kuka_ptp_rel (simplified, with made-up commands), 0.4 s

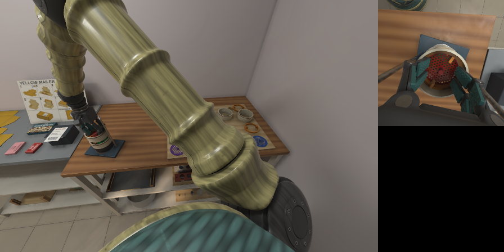R joints 131 -8 9 84 -1 -46 65, 844 -56 146, 0 0 -100, 78 62 0, 67. Torso joints 674. Base. Head -44 43. Camera 110 -59 677, 53 -51 -68, -69 -72 0

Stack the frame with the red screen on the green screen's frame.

PTP_REL {A1 -0.68, A2 -0.21, A3 -0.09, A4 0.17, A5 0.05, A6 0.88, A7 0.06}
GRIP(68.4)
